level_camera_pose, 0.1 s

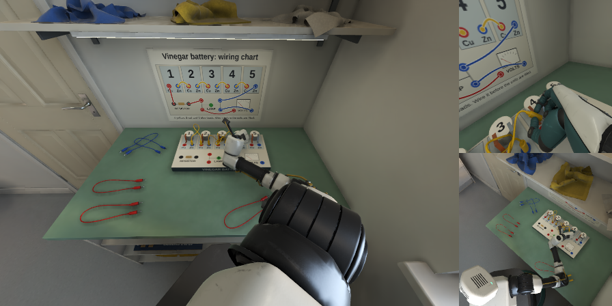R 33 545 658, -37 67 64, 84 -5 55, 2, tips 17 34 106, 19 57 108, 6 45 64, -10 43 57, -21 41 52. Base. Head -50 45. Camera 1484, 1 72 70, 100 -1 0
R508636414463567564584495555002t500500500i500500500m500500500r500500500l500500500 B500500500 E500500

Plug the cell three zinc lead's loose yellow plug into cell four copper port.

R509640415460562567586499551000t501503499i501496498r499500499
